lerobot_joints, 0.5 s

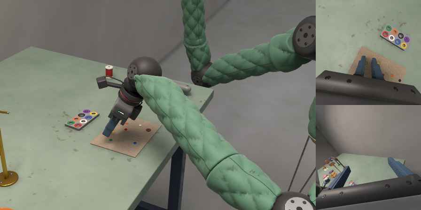R joints 20 50 48 128 -121 88 16, 540 -685 367, 98 -9 -18, -12 -98 -16, 110. L joints 78 8 -75 94 -122 85 47, 783 -258 38, 38 -26 -89, -57 -82 0, 18. Torso joints 474. Camera 1100 671 683, -39 -78 -50, -90 42 5
{"right_j1.pos": 19.9, "right_j2.pos": 50.1, "right_j3.pos": 47.8, "right_j4.pos": 127.8, "right_j5.pos": -121.1, "right_j6.pos": 88.3, "right_j7.pos": 15.7, "right_grip.pos": 100, "left_j1.pos": 77.6, "left_j2.pos": 7.7, "left_j3.pos": -75.0, "left_j4.pos": 93.7, "left_j5.pos": -122.3, "left_j6.pos": 84.8, "left_j7.pos": 46.9, "left_grip.pos": 16, "t1.pos": 474.1}

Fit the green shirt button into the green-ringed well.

{"right_j1.pos": 19.8, "right_j2.pos": 50.1, "right_j3.pos": 47.9, "right_j4.pos": 127.8, "right_j5.pos": -121.1, "right_j6.pos": 88.4, "right_j7.pos": 15.7, "right_grip.pos": 100, "left_j1.pos": 77.2, "left_j2.pos": 8.2, "left_j3.pos": -75.2, "left_j4.pos": 94.2, "left_j5.pos": -122.3, "left_j6.pos": 84.5, "left_j7.pos": 46.6, "left_grip.pos": 16, "t1.pos": 474.1}
